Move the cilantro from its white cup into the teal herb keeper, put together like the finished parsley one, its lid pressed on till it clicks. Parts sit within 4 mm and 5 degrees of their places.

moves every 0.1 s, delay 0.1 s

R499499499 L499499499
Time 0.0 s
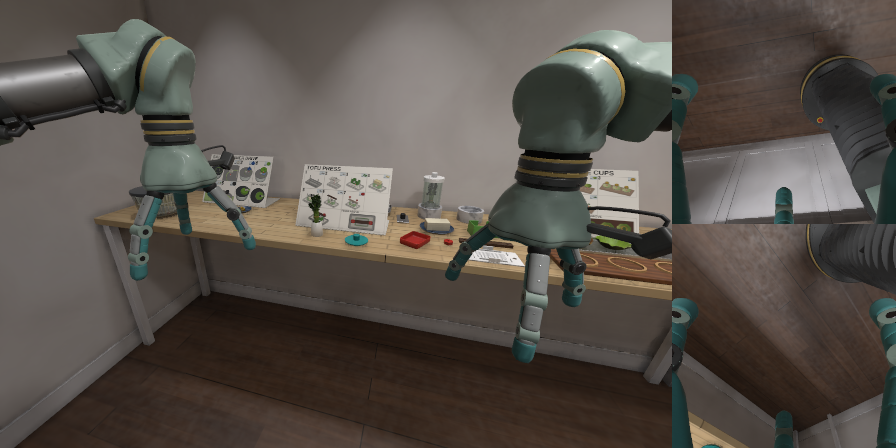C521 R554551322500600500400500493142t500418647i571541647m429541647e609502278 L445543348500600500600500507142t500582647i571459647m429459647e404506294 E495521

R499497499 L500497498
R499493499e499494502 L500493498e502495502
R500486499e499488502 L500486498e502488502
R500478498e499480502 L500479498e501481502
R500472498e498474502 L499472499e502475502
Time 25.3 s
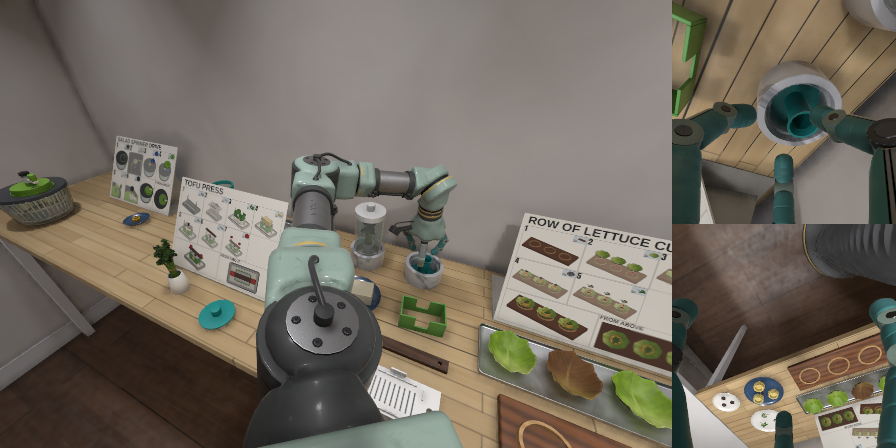C534 R592548181499600500486500599142t500418647i571541647m429541647e553498123 L559624397510599513439495579050t500533646i529483646m472484646e484556377 E580534

L439485457495500503500e445501489
L435485463495500503500e442500486
L431486472495500504500e441498482
L428486480495500504500e440498478
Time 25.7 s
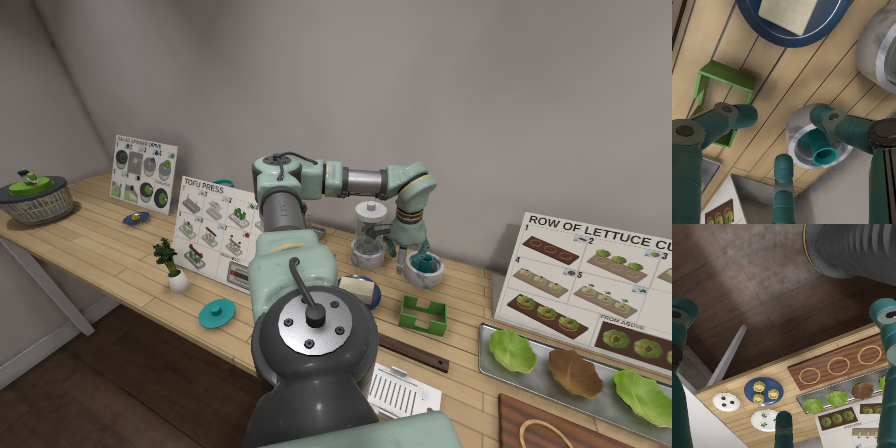C534 R592547181499600500486500599142t500418647i571541647m429541647e553498124 L540619385506599509440497580050t500533646i529483646m472484646e466556374 E580534

L427485489495500504500
L426485496495500503500
L427483500495500503500
L430482501496500503500
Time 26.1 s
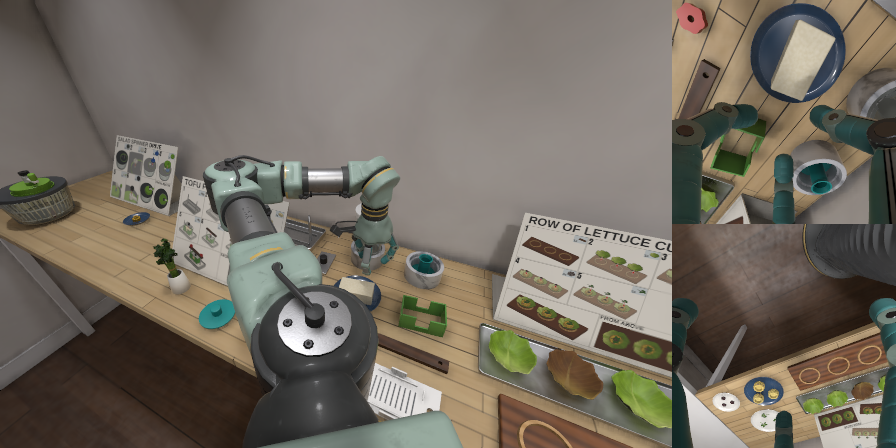C534 R592547181499600500486500599142t500418647i571541647m429541647e553498124 L517615384503600504440499580050t500533646i529483646m472484646e447554365 E580534

L441483499496501503500
L454485496e471490477
L472489495
L485493496499500501500
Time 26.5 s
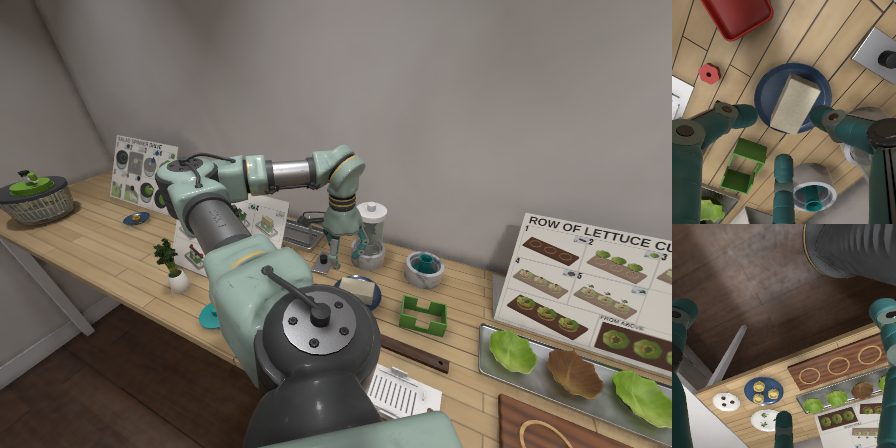C534 R592547181499600500486500599142t500418647i571541647m429541647e554498124 L502611384501600500440500580050t500533646i529483646m472484646e436550358 E580534

hold
hold
hold
hold
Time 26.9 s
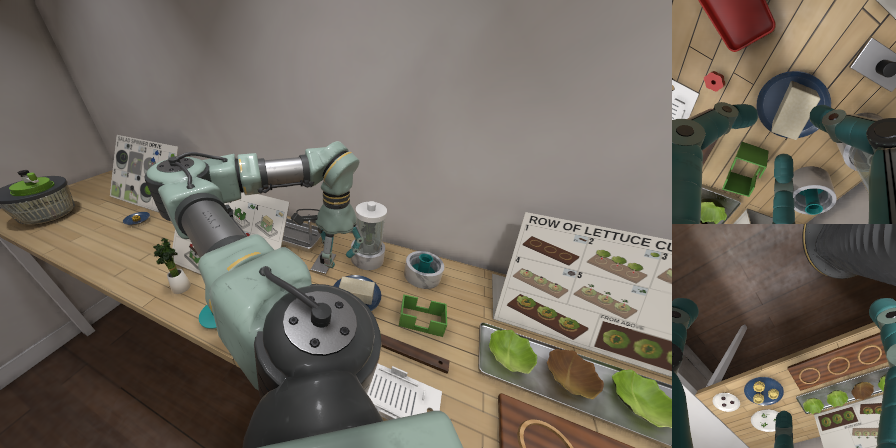C534 R592547181499600500486500599142t500418647i571541647m429541647e553498124 L500610384500600500440500580050t500533646i529483646m472484646e435550357 E580534

B500500501
B500501509
B500504525
B500507543
B499509557
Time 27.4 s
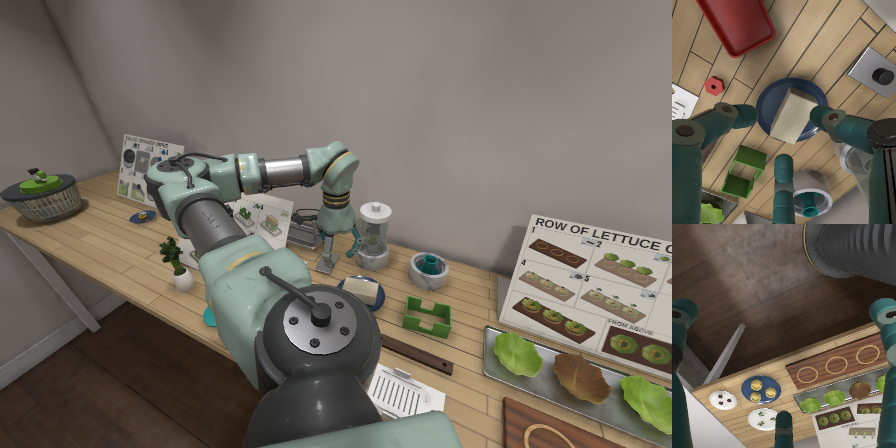C533 R592547182499600500486500599142t500418647i571541647m429541647e555498126 L500610384500600500440500580050t500533646i529483646m472484646e433550357 E580534

B499511565
B499511567
B499511564
B499509555
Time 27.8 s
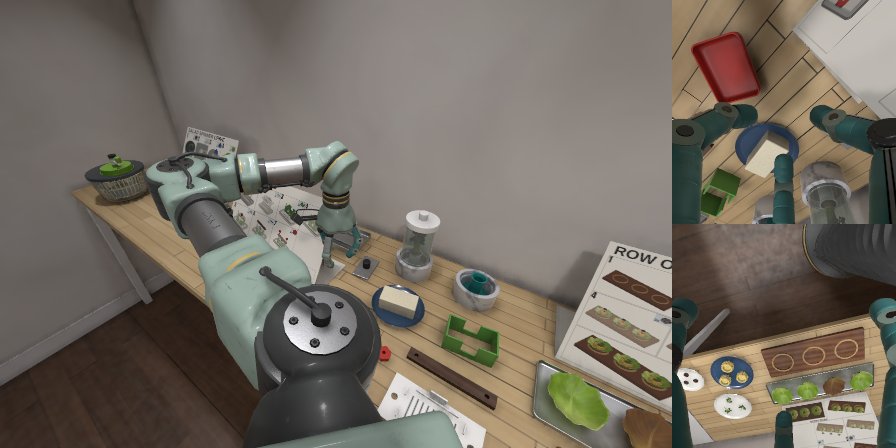C534 R592547181499600500486500599142t500418647i571541647m429541647e555498125 L500610383500600500440500580050t500533646i529483646m472484646e432550356 E580534

B500507541
B500503523
hold
hold
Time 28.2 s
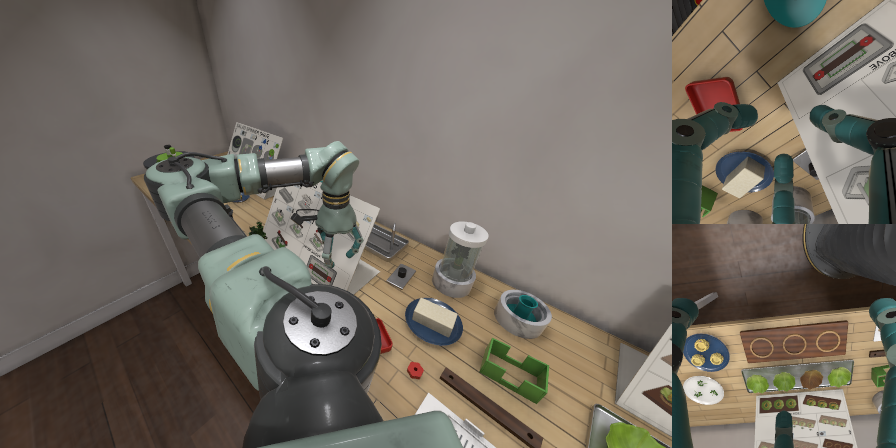C534 R592547181500600499486501599142t500418647i571541647m429541647e553498123 L500610383500600500440500580050t500533646i529483646m472484646e435550356 E580534

hold
hold
hold
L487498507t500505500i504498500m495498500
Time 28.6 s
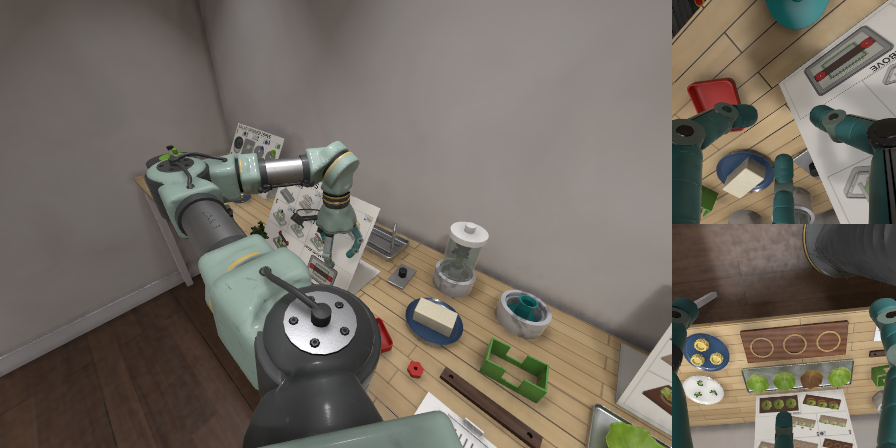C533 R592547182499600500486500599142t500418647i571541647m429541647e553498124 L500610384500600500440500580050t500533646i529483646m472484646e435550357 E580534

R499499499 L474496515t500514500i511493500m488493500
L458492524t500514500i512493500m488493500
L447488531
L440484536e483486481
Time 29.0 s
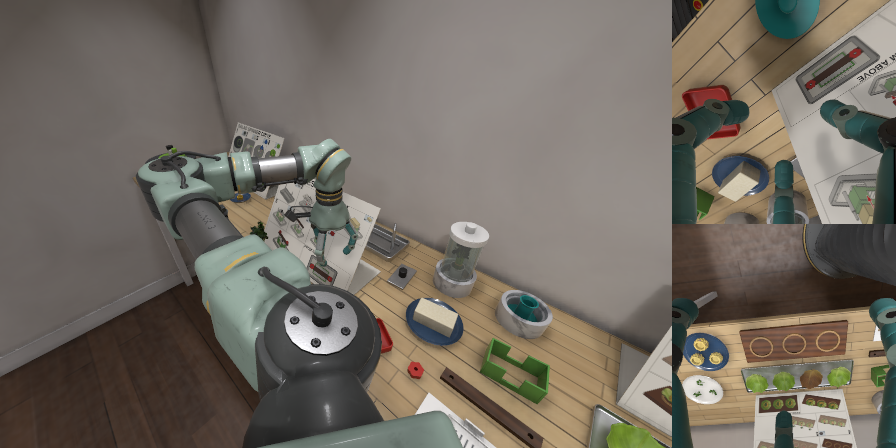C534 R592547181499600500486500599142t500418647i571541647m429541647e553498124 L493609388500600499440500580074t500546646i539477647m461478646e431547353 E580534

L436482539e487485484
R499499499 L436481539e491486488
L436481539
L435482539
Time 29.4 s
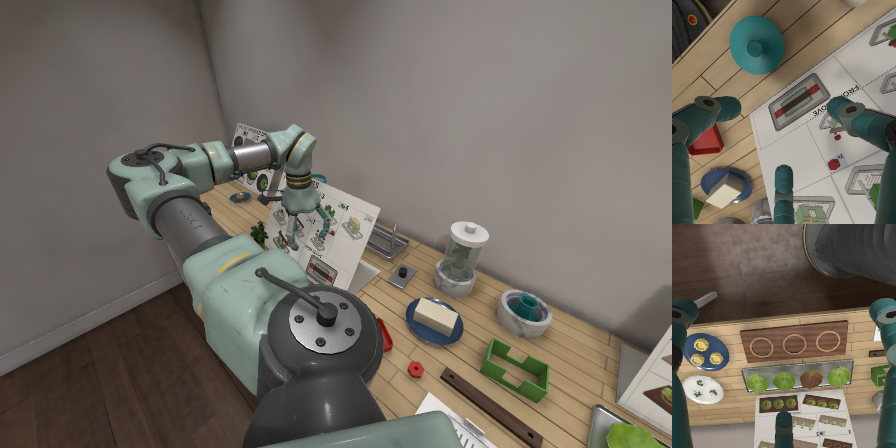C534 R592547181500600500486500599142t500418647i571541647m429541647e553498124 L474604401500600499440501580079t500548646i541476646m459476646e427543349 E580534

L435485539
L435492539
L438499537
L447506531
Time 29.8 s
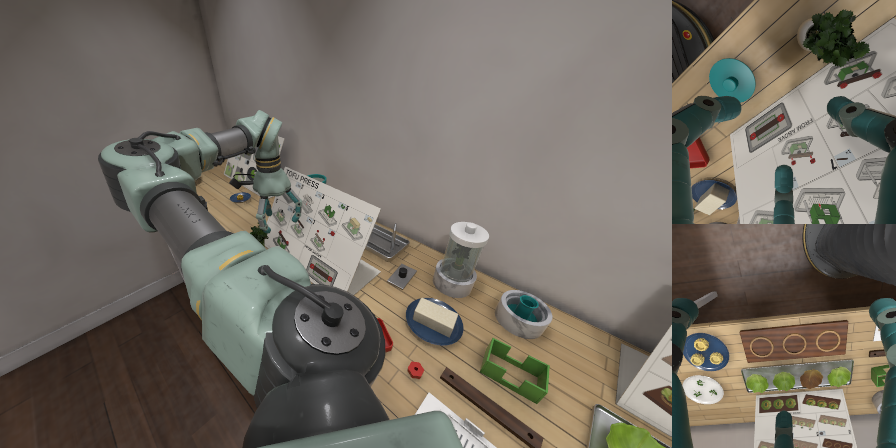C534 R592547181499600500486500599142t500418647i571541647m429541647e554498124 L455601414501600499440501580079t500548646i541476646m459476646e429539350 E580534

L458508524
L473507515
hold
hold
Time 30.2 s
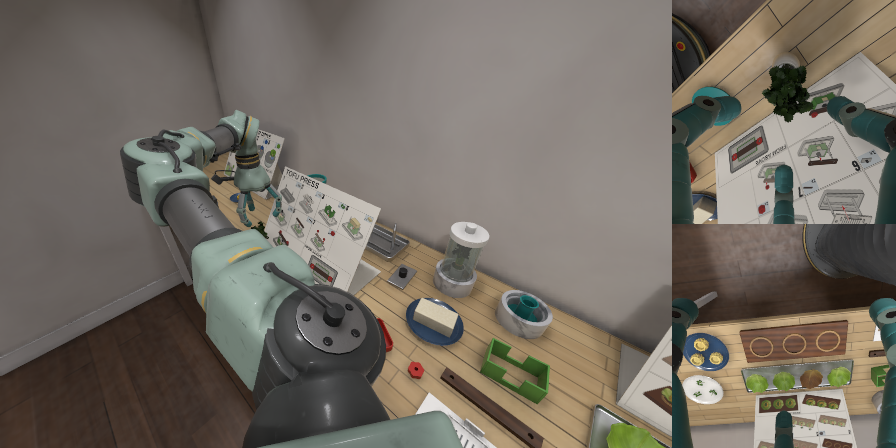C534 R593547181499600500486500599142t500418647i571541647m429541647e554498123 L443603422500600499440501580079t500548646i541476646m459476646e432541353 E580534

hold
hold
hold
hold
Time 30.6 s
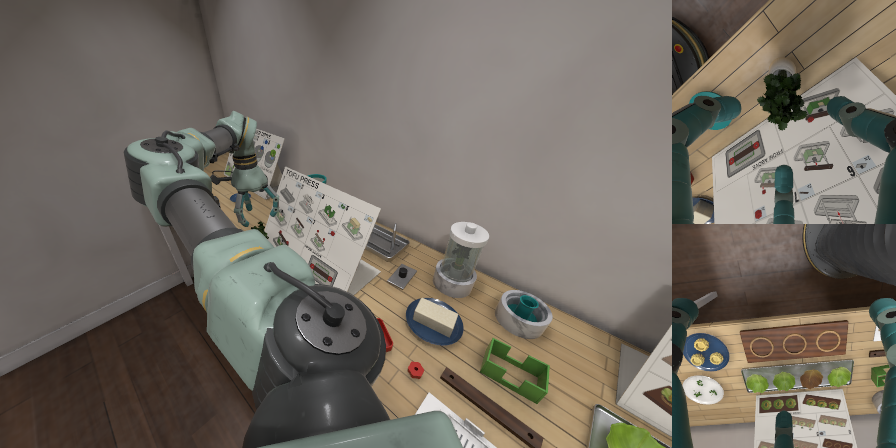C534 R593547181499600500486500599142t500418647i571541647m429541647e554498124 L442604423500600500440500580079t500548646i541476646m459476646e432541353 E580534

hold
hold
L499499499
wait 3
L499509496t500497500i497502500m503502500e496510498
L498519495t500494500i492505499m508504500
L498531494t500498500i497502500m503502500
L497537496t500501500i502499500m498499500
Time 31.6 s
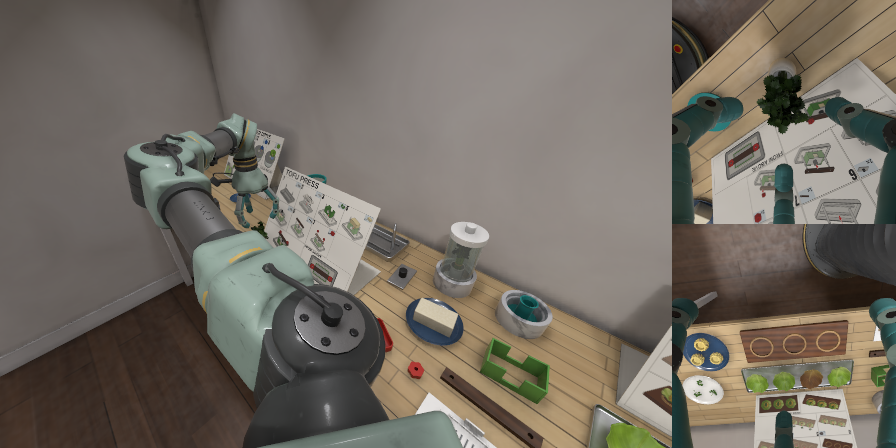C534 R593547181499600500486500599142t500418647i571541647m429541647e553498124 L442607422500600500440500580069t500544646i536479646m463479646e431545353 E580534

L499541498
L499543499
L500543499
L499541499
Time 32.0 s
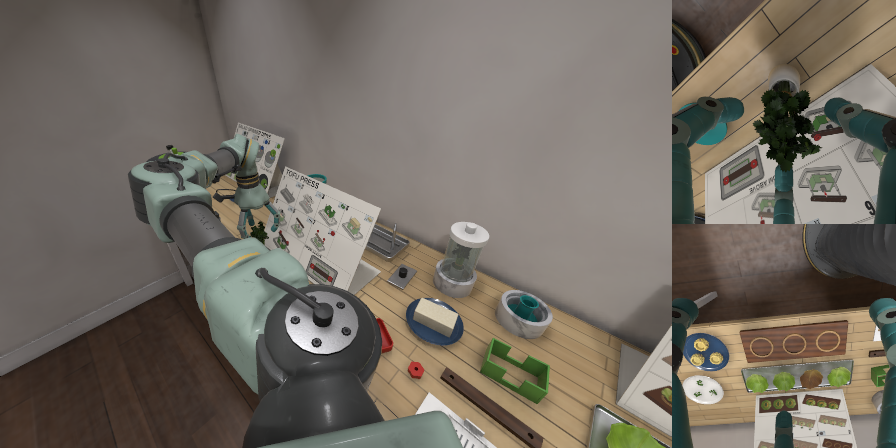C534 R593547181500600500486500599142t500418647i571541647m429541647e554498124 L442620422500600500440500580075t500546646i539477646m460477646e431553353 E580534

L499535498e501524500
L499527498e501523501
L499517498e501515501
hold
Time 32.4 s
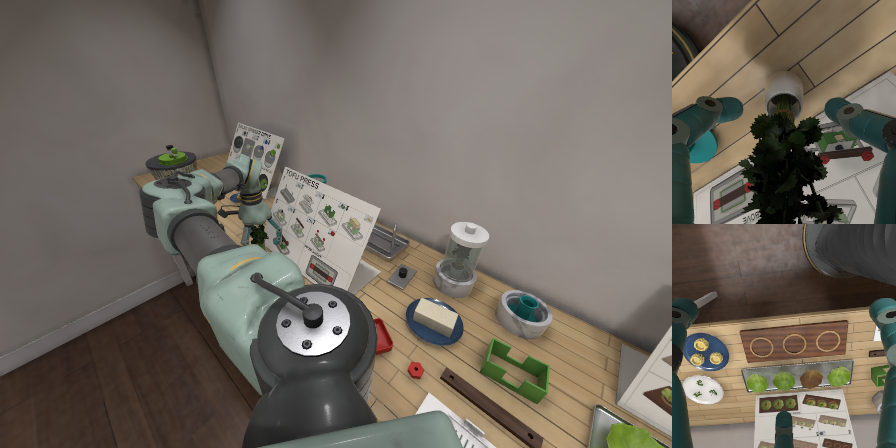C534 R593547181499600500486500599142t500418647i571541647m429541647e554498124 L442631421500600500440500580075t500546646i540477646m460477646e431560353 E580534

L499502499
hold
hold
Lt500496500i497502500m504502500
Lt500488500i490506500m510506500
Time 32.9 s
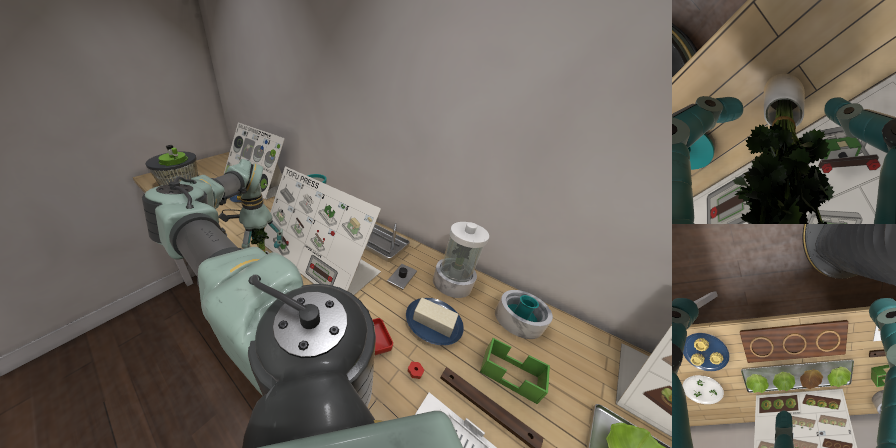C534 R593547181499600500486500599142t500418647i571541647m429541647e553498124 L442633421500600500440500580074t500545646i539477646m461477646e431560353 E580534

Li490506500m510506500
Lt500488500i490506500m510506500
Lt500489500i490506500m510506500
Lt500489500i490506500m510506500
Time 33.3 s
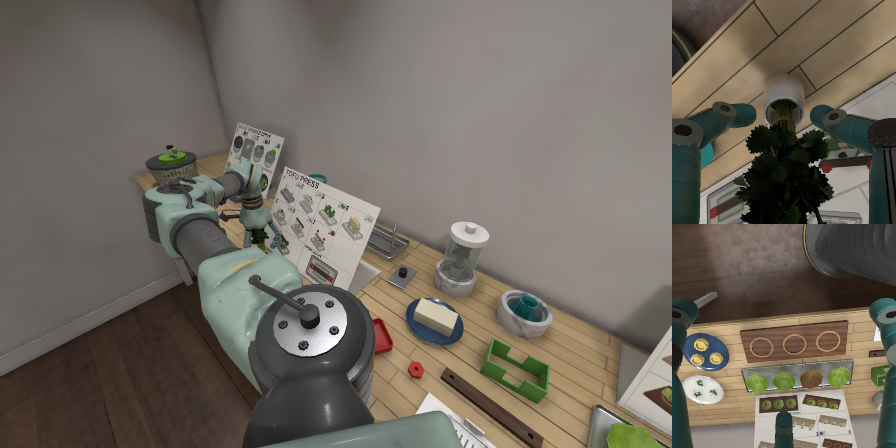C534 R593547181499600500486500599142t500418647i571541647m429541647e554498124 L442633421500600500440500580045t500529646i527485646m473485646e431560353 E580534

Lt500490500i490506500m510506500
Lt500498499i497502499m503502499
Lt500497498i495502497m504502497
Lt500497498m503502498
